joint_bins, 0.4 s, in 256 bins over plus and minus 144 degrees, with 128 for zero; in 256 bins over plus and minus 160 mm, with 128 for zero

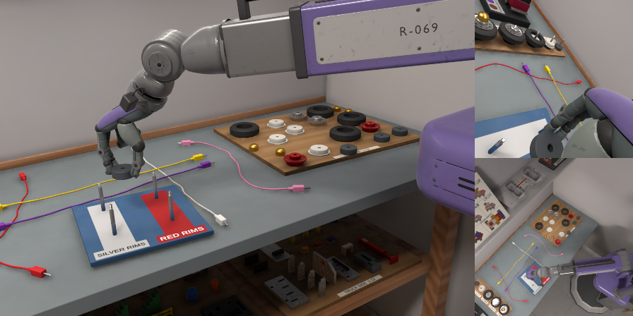R joints -40 83 81 -10 -47 17, 569 424 123, 0 -1 -100, 89 47 0, 35, tips 15 20 122, 24 70 123, 7 70 123, -8 29 65, -17 31 57. Torso joints 714. Base. Camera -196 693 447, 77 -52 -37, -57 -82 -3

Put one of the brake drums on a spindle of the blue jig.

126 128 139 127 128 129 56 128 131 127 128 128 128 128 128 128 127 128 130 128 128 131 128 128 128 128
